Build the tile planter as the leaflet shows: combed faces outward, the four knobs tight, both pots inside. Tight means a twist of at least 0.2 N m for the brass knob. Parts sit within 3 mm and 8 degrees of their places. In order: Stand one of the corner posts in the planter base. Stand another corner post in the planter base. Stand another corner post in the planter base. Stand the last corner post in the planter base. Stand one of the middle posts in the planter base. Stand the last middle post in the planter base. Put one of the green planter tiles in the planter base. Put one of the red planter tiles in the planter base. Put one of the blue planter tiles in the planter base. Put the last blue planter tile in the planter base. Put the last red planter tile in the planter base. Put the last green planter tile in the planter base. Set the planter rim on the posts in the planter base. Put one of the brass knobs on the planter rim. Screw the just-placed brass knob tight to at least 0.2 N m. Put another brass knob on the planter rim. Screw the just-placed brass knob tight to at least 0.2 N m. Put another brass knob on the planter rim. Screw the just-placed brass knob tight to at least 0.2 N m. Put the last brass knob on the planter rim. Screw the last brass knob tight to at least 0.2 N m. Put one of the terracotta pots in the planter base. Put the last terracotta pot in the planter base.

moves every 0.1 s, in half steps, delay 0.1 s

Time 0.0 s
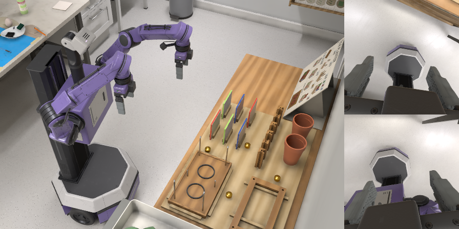C546 R452791548500600500473500404094e384779525 L512805617500600500473500404094e449785659

hold
R500498500 L500498500
R500492500e500492500 L500492500e500492500
R500482500e500482500 L500482500e500482500
R500470500e501470498 L500470500e499470502
R500460500e500460497 L500460500e499458502
R500450500e500450500 L500450500e500450500
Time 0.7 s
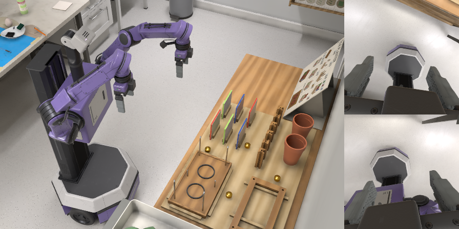C546 R452788548500600500473500404094e384777525 L512802617500600500473500404094e449783659

R500442500e499442504 L500440500e501446498
R500432500e498436512 L500432500e505448494
R499432502e498436512 L500432500e505448494
R499432502e500438510 L500434500e505448494
R499438502e499440504 L500438500e503446497
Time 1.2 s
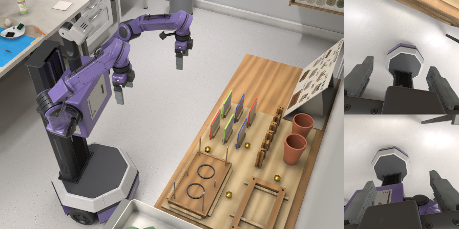C546 R452777548500600500473500404094e384766527 L512790617500600500473500404094e450773658

R500440500e499442502 L500440500e501444498
R500442500e500442500 L500442500e500442500
R500444500e500444497 L500444500e499440502
R500442500e500442497 L500444500e499440502
R500440500e500442500 L500440500e500442500
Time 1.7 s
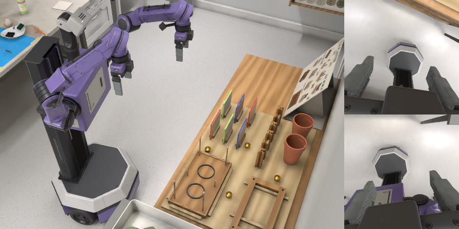C546 R452764548500600500473500404094e384754527 L512777617500600500473500404094e450762658

R500442500e500442500 L500442500e500442500
R500442500e499442502 L500440500e501444498
R498444499e498444499 L500444500e500442500
R498444499e500444497 L500444500e499442502
R500442500e500444500 L500444500e500442500
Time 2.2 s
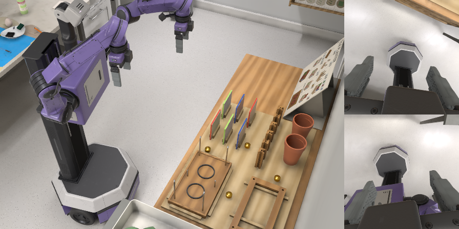C546 R452752548500600500473500404094e384743527 L512766617500600500473500404094e450751658

R500444500e501444498 L500444500e499442502
R500442500e500442500 L500442500e500442500
R500442500e500442500 L500442500e500442500
R500442500e500442500 L499440502e500442500
R500442500e500444500 L500442500e500442500
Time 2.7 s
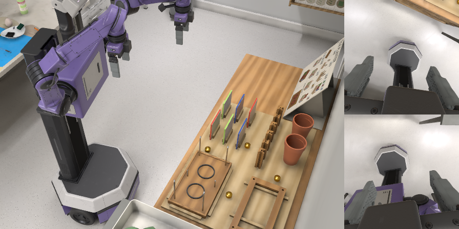C546 R452741548500600500473500404094e384731527 L512755616500600500473500404094e450739658

R500442500e499442502 L500440500e500444500
R500444500e501444498 L500444500e500442500
R500444500e500444500 L500444500e500442500
R500444500e500444500 L500444500e500442500
R500444500e501444498 L500444500e499442502
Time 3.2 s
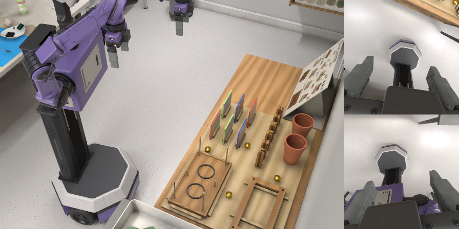C546 R452731548500600500473500404094e384720527 L512744617500600500473500404094e450728658

R499442502e500444500 L500442500e500442500
R499446502e501446496 L499446502e497440503
R499452502e500448490 L499452502e495438506
R500462500e501456486 L500462500e494442508
R500472500e502468488 L500472500e496458505
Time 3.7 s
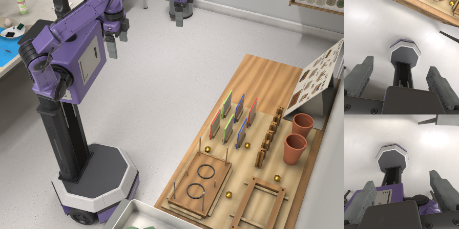C546 R452719548500600500473500404094e384709527 L512733617500600500473500404094e450716658

L500482500e497476503
hold
R500496500 L500496500
hold
hold
hold
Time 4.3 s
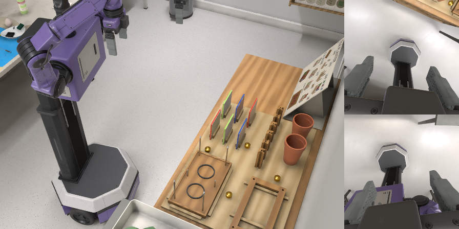C546 R452716548500600500473500404094e384705525 L512730617500600500473500404094e449711659

hold
B505500494
B517500482
B531499468
R512504492 L512506492 B543498454
B552497444
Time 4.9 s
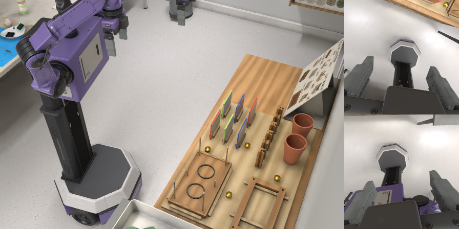C546 R453715543501600500468500405094e386705523 L516729609501600499468500405094e457711654

B559497438
L499500494 B562496436
B562496435
R494498501 B558497439
B551497448
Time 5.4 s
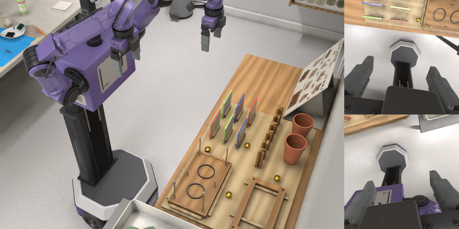C546 R463716514500600500447500415094e391705511 L540730564500600500447500415094e491711622

B541498457
B529499470
L492494509 B515499485
R495496512 B504500491
R495496512 L494494513 B500500483
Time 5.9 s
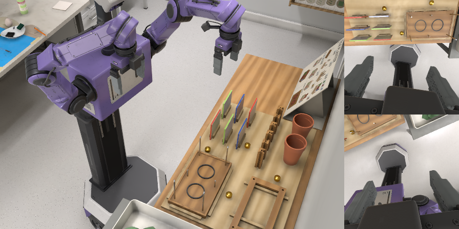C546 R466717495500600501436500423094e394705504 L549731533500600501436500423094e508711599

L496496507 B499500466
R497500495 L498500496 B500500450
L497502487 B500500439
B500500432
B500500429
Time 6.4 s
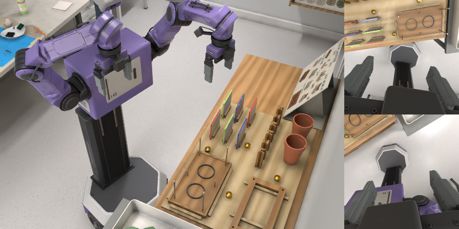C546 R454716493500600500428500431094e382705509 L541730522500600500428500431094e508711588

B500500431
B500500437
B500500448
B500500461
B500500477
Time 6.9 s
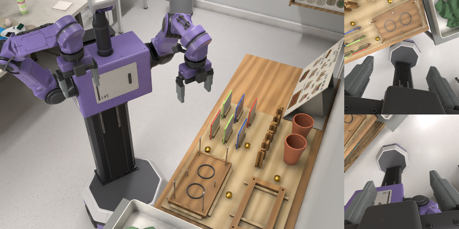C546 R426716489500600500412500452094e362705522 L517730494500600500412500452094e504711568

L505500504
R506500505
hold
R504500501
hold
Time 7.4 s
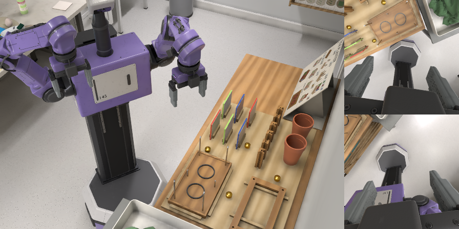C546 R422716489500600500410500456094e360705525 L513730490500600500410500456094e503711566

hold
hold
hold
L518518507500506500460
L535538514500512500460
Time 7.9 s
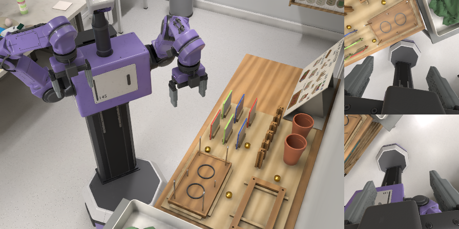C546 R422716489500600500410500456094e360705524 L513730490500600500410500456094e503711566

L562568522500520500463
L585592532500528500500
L600610539500532500500
L609620541500536500500
L611624542500538500500e586516556
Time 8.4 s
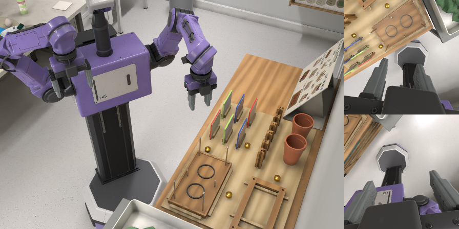C546 R422716489500600500410500456094e360705524 L525743494500600500405500468047e511708575

L609624541498538499500e589526550
L609622541498538499500
L609622541498538499500
L611624542500538500500
L611624542500536500500
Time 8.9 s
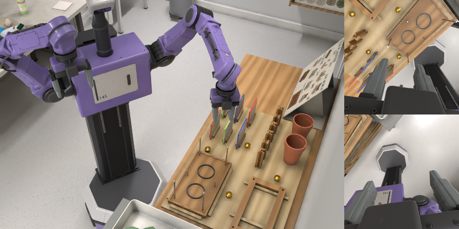C546 R422716489500600500410500456094e360705525 L548768502500600500400500494047e528713584

L611624542500536500500
L609624541500536500500e572566523
L609624541498538499500e569572520
L611624542500536497500e564576517
L611624542500536497500
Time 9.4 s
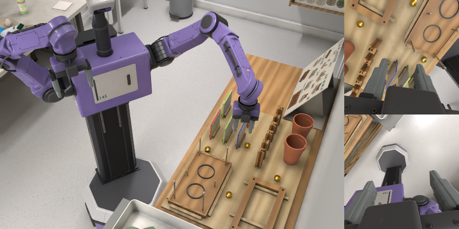C546 R422716489500600500410500456094e360705525 L570793510499600500402499519047e543725588

L609622541500536497500
L599622537498532499500
L583620532500526500500
L556604520500518500500
L531580510
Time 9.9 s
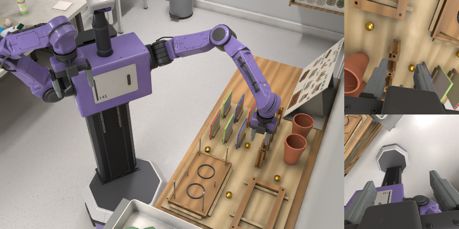C546 R422716489500600500410500456094e360705525 L590817517499600500409499542047e553740588

L513548503
L502524501
L500508500
hold
L500500500
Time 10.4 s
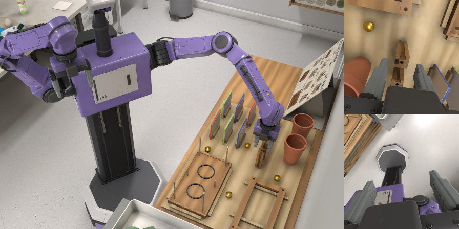C546 R422716489500600500410500456094e360705525 L594828518500600500411499546047e555745587

hold
L500502500
L497520500
L497542500
L497572500
L499590502
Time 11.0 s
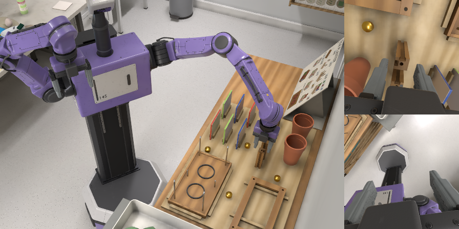C546 R422716489500600500410500456094e360705525 L594831518500600500411500546047e555746586

L500586500e506540487
L500570500498500499500
L500544500
L499526502
hold
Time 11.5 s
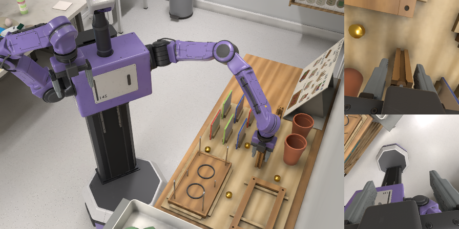C546 R422716489500600500410500456094e360705525 L594846518500600500411500546047e556753583

L500504500500500500460
L500500500500500500460
L500500500500500500461
hold
L500496500
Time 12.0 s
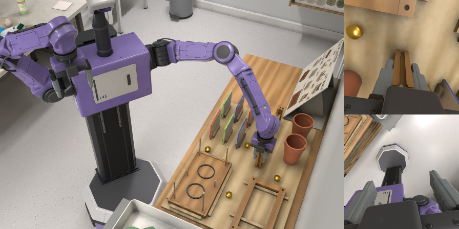C546 R422716489500600500410500456094e360705525 L594847518500600500411500546030e556753583

L500476500
L500446500
L497406500
L487374503
L461360507e488430549
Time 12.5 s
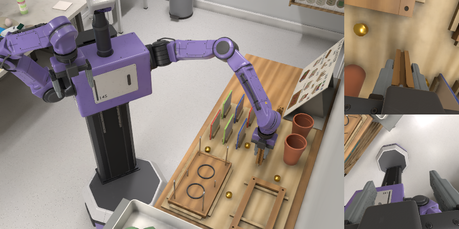C546 R422716489500600500410500456094e360705525 L594838518500600499411500546030e556750585

L427366513e485426563
L391388519
L364414523
L349432526
L341442527e470442555
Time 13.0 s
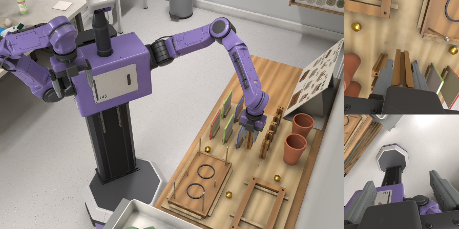C546 R422716489500600500410500456094e360705524 L576815521501600499411501546030e553735597

L338444527e468446549
L338446527e464448540
L342448528e460448532
L351454527e460452524
L374474523
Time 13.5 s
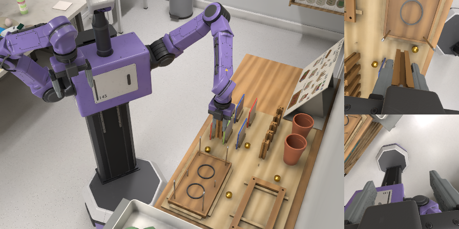C546 R422716489500600500410500456094e360705524 L545804527501600499411501546030e546724607

L401498519
L437524510
L466538506
L486534501
L494520501
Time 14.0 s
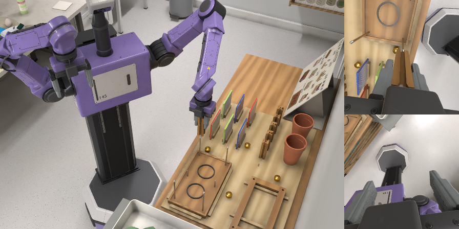C546 R422716489500600500410500456094e360705524 L530805530500600500411500546030e542719607

hold
L499502502
hold
hold
hold
L499502502
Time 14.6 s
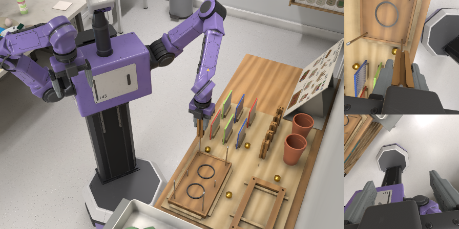C546 R422716489500600500410500456094e360705524 L529807530500600500411500546030e542719606

L497502503
L497506503
L499510502
L500514500
L500514500
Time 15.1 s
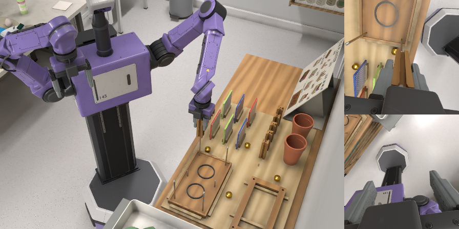C546 R422716489500600500410500456094e360705524 L529808530500600500411500546030e542720606

L500514500
L500514500
L500516500
L500516500
L500516500
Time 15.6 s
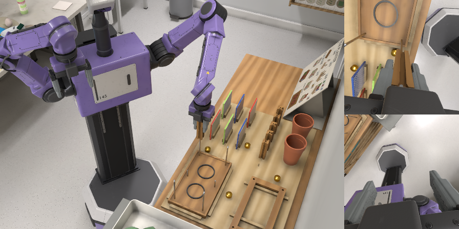C546 R422716489500600500410500456094e360705524 L529811530500600500411500546030e543720605

L500514500
hold
hold
hold
hold
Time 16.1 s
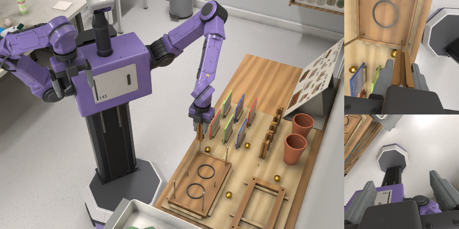C546 R422716489500600500410500456094e360705524 L529814530500600500411500546030e543721604

L500522500e509512492
L500546500e512518482
L500574500e517524467
L500592500e518526456
L500602500e518530447
L499604502e516532446
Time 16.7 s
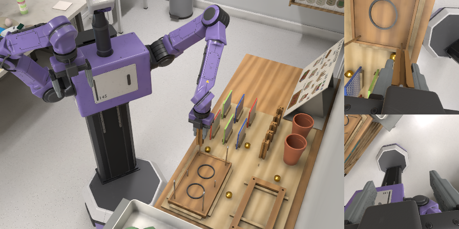C546 R422716489500600500410500456094e360705525 L529823530500600500411500546030e545724599

L499588502e513530453
L499570502e509524461
L500548500e506518474
L500532500
hold
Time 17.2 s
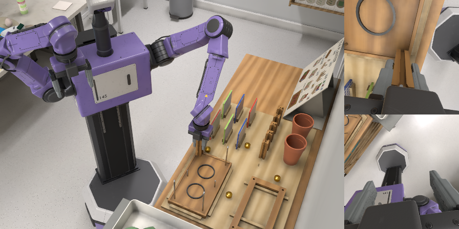C546 R422716489500600500410500456094e360705524 L529839530500600500411500546030e547729590

hold
hold
hold
L500502500500500500516
hold
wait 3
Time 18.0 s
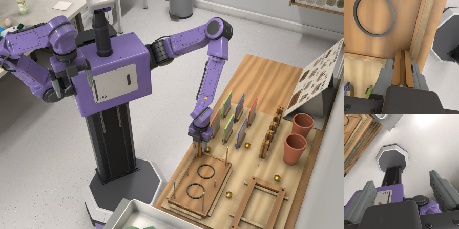C546 R422716489500600500410500456094e360705524 L529842530500600500411500546030e548730589

L500500500
L500486500
L499462502
L500426500
L500388500e486464564
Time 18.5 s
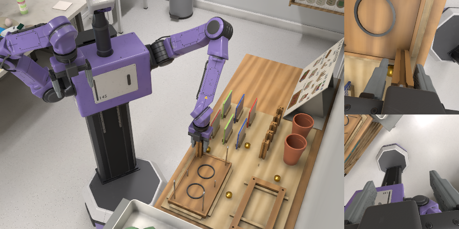C546 R422716489500600500410500456094e360705524 L529841530500600500411500546046e547729590

L512370502e486466577
L532370508e489476582
L565396515e499494577
L604434521e512516570
L635470525e524536559
